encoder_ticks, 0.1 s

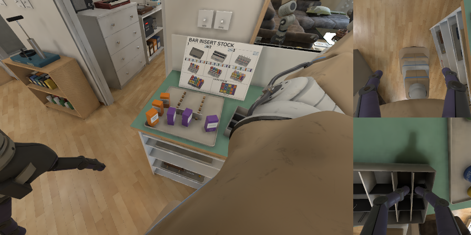R joints 31 118 -107 84 -25 37 -118, -56 -677 60, -8 16 -98, -99 -13 7, 11, tips 0 -14 146, 0 14 147. L joints 126 -3 -89 102 -80 33 -72, 283 24 265, 0 0 -100, 0 -100 0, 126, tips 0 75 146, 0 -74 147. Torso joints 457. Base. Head -50 48. Camera 73 -65 564, 43 -51 -75, -77 -64 0
2403,3394,830,3005,1761,2467,700,11,0,-14,146,0,14,147,3482,2017,1031,3214,1133,2423,1232,126,0,75,146,0,-74,147,457,0,0,2048,1479,2594

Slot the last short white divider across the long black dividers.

2343,3462,905,3032,1727,2516,692,11,0,-15,146,0,13,147,3482,2017,1031,3215,1133,2423,1232,126,0,75,146,0,-74,147,457,0,0,2048,1480,2594
